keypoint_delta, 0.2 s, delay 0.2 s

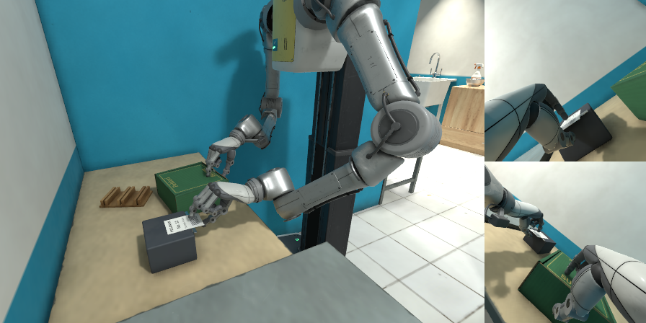R -99 389 825, -31 90 -32, -63 -44 -64, 39, tips 12 13 134, 16 89 135, 7 47 81, -11 43 72. L -121 388 562, -68 66 -31, 60 75 28, 15, tips 15 -29 134, 16 -72 135, 7 -47 81, -11 -43 71. Base. Camera 467, -1 38 92, 100 2 0

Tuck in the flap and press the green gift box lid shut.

R500498500503501503498497497t499497500i500502500m501500501r500500500 L500500500497496498502503501t500497500i500501500m500500499r500500500 B500500500
